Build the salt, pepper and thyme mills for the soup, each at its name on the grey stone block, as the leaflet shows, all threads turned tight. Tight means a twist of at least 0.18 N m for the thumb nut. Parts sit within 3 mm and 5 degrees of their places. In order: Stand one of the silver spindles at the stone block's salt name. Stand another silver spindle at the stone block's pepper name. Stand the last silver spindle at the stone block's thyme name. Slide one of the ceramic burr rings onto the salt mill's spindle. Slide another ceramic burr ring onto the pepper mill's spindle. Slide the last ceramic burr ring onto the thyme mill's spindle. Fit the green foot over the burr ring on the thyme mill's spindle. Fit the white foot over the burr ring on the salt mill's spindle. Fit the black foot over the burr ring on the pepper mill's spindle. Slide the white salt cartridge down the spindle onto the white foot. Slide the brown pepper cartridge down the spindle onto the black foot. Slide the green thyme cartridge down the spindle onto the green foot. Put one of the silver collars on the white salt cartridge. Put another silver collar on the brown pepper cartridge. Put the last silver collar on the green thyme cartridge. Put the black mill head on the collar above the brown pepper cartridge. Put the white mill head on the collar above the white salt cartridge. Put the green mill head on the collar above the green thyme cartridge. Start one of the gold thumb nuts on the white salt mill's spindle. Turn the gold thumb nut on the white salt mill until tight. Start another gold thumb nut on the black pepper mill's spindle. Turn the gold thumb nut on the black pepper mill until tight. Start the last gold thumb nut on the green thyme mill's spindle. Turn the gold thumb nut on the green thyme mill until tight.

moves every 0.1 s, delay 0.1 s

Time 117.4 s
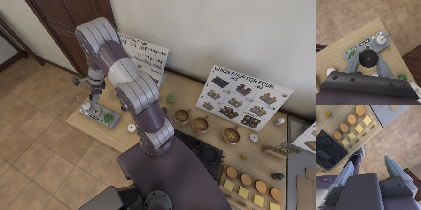C560 R612634210500600500557500418094e559533213 L415661355461591484462500593051e467556331 E555560

hold
hold
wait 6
L497500497
L491501495
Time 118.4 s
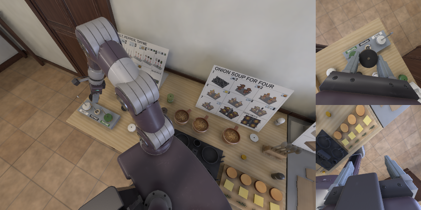C560 R612634210500600500557500418094e559533213 L415661355461591484462500593051e467556331 E555560

L481502493
L476504491
L482511493
L492516496
